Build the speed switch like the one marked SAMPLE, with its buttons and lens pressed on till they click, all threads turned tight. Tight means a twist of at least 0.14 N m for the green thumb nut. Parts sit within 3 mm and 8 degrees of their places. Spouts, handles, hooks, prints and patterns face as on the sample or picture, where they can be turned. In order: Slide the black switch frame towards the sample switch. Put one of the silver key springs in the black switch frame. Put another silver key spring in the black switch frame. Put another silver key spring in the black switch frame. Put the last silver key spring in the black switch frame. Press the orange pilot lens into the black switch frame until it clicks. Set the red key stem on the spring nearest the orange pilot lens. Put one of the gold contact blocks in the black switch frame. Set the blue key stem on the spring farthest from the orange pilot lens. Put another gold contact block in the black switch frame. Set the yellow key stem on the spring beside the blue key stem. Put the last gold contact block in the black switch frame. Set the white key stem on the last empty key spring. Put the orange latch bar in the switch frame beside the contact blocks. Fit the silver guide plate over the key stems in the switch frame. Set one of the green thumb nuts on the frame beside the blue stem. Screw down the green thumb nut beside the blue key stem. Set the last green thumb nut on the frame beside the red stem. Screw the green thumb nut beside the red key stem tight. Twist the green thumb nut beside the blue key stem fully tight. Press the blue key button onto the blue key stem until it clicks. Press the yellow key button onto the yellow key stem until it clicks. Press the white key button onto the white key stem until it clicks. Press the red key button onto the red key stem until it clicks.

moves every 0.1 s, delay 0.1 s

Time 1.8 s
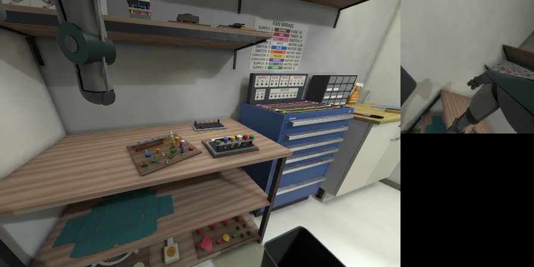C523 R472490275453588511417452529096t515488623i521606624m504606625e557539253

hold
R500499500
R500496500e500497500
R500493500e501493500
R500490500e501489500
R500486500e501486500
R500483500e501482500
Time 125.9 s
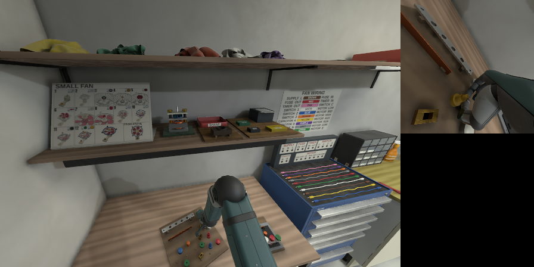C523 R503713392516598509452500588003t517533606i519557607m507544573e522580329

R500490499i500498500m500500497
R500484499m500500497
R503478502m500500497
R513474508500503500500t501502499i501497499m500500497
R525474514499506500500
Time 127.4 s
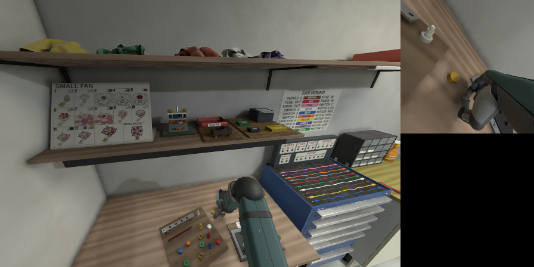C523 R537714411518598504474501597001t518534606i519557608m507544567e539586335

hold
hold
R500500500501497498500
R499500500502494496500t500501500i500497499
R499500500502491493500i500498499m500500501
R499500500503488491500m500500502
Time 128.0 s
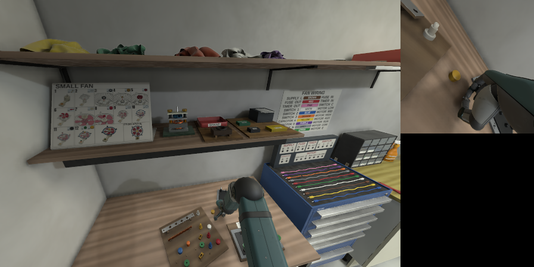C523 R537714411521598507470500596001t518534606i519557608m507544567e539587336

R499500500504487490500
R499500499505487490500t500501499m500500502
R500500499506488490500
R500500499506488490500m500500502
R499500500506489490500
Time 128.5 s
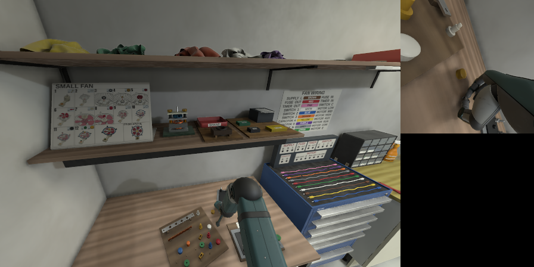C523 R537714412535591521450500586002t518534606i519557608m507544569e538587336

R499500500507490490500
R499500499508490491500
R500500499508491491500
R500500500507492492500
R500500500507494493500m500500501
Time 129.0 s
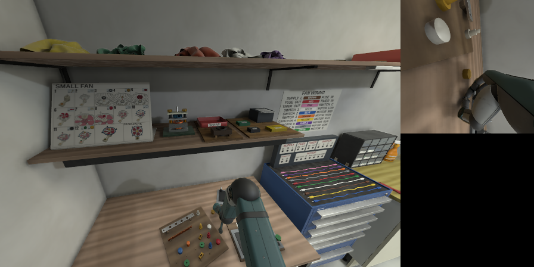C523 R537714412545580540434500575002t518534606i519557608m507544571e537588336

R500501499505495494500
R500501499503497496500
R500500500
R500500500501500500500
hold
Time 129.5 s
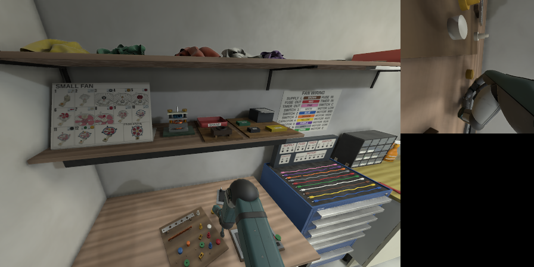C523 R537713412548572550428500570001t518534606i519557608m507543571e536590337

hold
Ri500499500
Rt500501500
Rt500499500i500501500
Rt500496500i500503500
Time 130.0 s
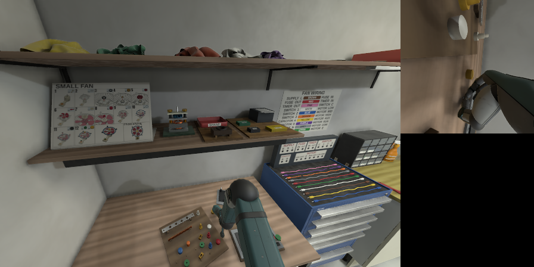C523 R537713412548572550428500570002t518534606i519557608m507543571e536590337

Rt500494500i500505499
Rt500493501i499509499m500500501
Rt500498500i499506500m500500502
hold
R500498500m500500502
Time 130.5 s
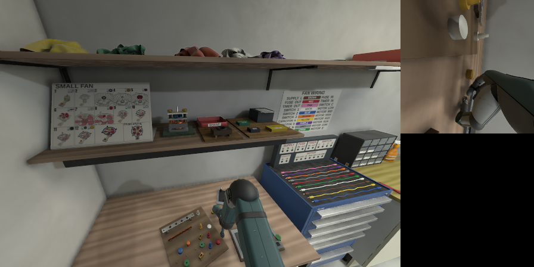C523 R537713412548572550428500570013t518527607i518565607m507543572e536590337

R501491500
R501484500
R501482500498501502500
R501484501496503504500
R502490501494505506500
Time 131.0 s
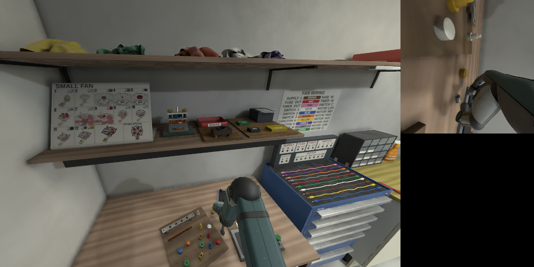C523 R537708412548573549429500570012t518528606i518566608m507543574e537585335

R503495500493507507500
R504497501493508508500
R504498500493509509500
R503497500493510509500
R503496501493510509500
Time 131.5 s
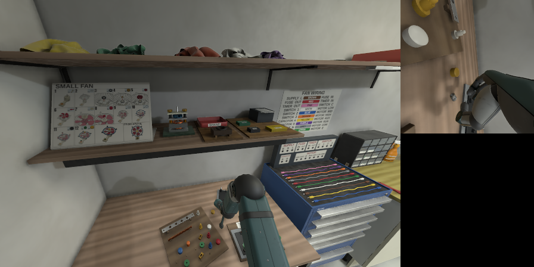C523 R539705412543584533439500579011t518528606i518566608m507543574e538581332

R503497501494511510500
R503498500494512510500
R503498500494513510500
R504497500495513510500
R504497500496514510500
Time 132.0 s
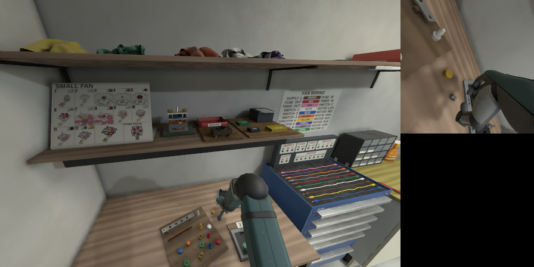C523 R540704411531594515457500590011t518528606i518566608m507543574e540579331

R503497500497514511500
R503498501497515511500
R504498500497515511500
R504497500498516511500
R504497500499515510500
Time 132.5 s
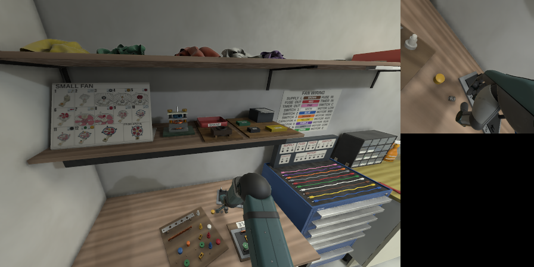C523 R541703411513599502483500599011t518528606i518566608m507543574e542578331

R503498500500511508500
R501499500500507505500
R501500500500504503500
R501500500
hold
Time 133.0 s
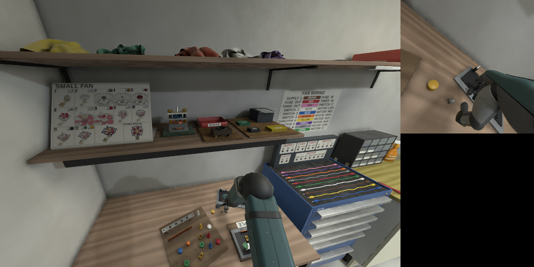C523 R541702411500600500502500600011t518528606i518566608m507543574e543578331

R500500500500500500500
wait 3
R500489500
R500479500500498499500
R499480499500493495500
R497487500500488492500
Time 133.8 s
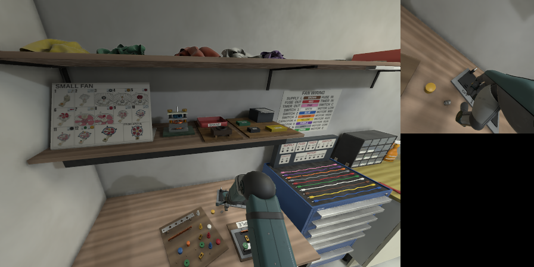C523 R542697411502600500500500600011t518528606i518566608m507543574e543575329

R497496501501486490500
R497502501502485489500
R497504500502485489500
R497504501502485489500
R496504501503486489500
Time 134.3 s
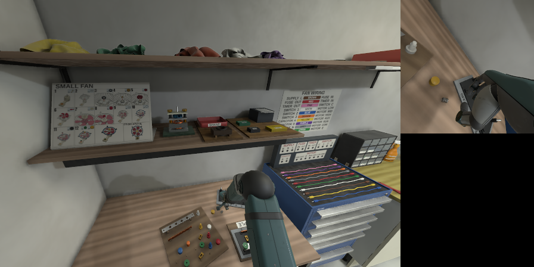C523 R541696411521598506473500596011t518528606i518566608m507543574e541573328

R496504500504486490500
R497504500505487490500
R497505500505488490500
R497505500505488490500
R497505500506489491500
